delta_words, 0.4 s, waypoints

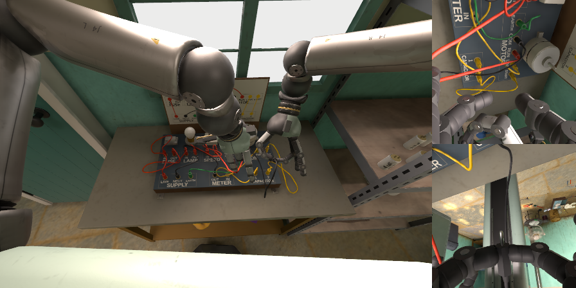R 174 450 264, -20 74 -64, 95 0 -30, 6, tips 0 -13 128, 23 78 145, 0 10 130, -23 82 144. L 72 410 299, 29 89 36, -6 -36 93, 23, tips 0 21 145, 23 -74 149, 0 -19 147, -23 -102 129. Base. Head 2 53. Camera 663, 0 80 59, 100 0 0

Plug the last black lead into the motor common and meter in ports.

R left 1 up 1 near 2 tipaway 0 close 6t500514493i500500500m500474479r500500500 L right 64 up 21 near 61 tipaway 8 cw 10 tipleft 3 close 1t500500500i500456461m500500500r500500500 B500500501
